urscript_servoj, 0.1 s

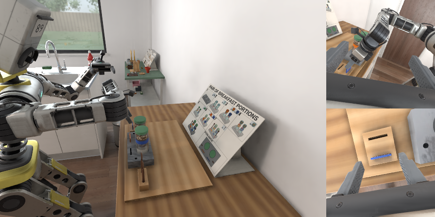R joints 93 17 -94 101 -112 92 102, 473 -36 91, 38 -13 -91, -32 -95 0, 64. L joints 41 41 -3 98 -49 89 -40, 409 183 312, -8 -99 -7, -99 7 8, 110. Torso joints 394. Base. Camera 226 -802 544, 47 77 -44, 86 -51 2
servoj([1.6147, 0.3041, -1.6364, 1.7584, -1.9473, 1.6007, 1.7851]) # right
rq_move(107) # right
servoj([0.7235, 0.7080, -0.0480, 1.7166, -0.8625, 1.5453, -0.6922]) # left
rq_move(0) # left
set_torso([0.394])
set_base([0.000, 0.000, 0.0000])

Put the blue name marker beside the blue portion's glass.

servoj([1.5904, 0.3040, -1.6558, 1.7465, -1.9747, 1.5765, 1.7842]) # right
servoj([0.7118, 0.7069, -0.0458, 1.7180, -0.8644, 1.5462, -0.7010]) # left
set_torso([0.398])
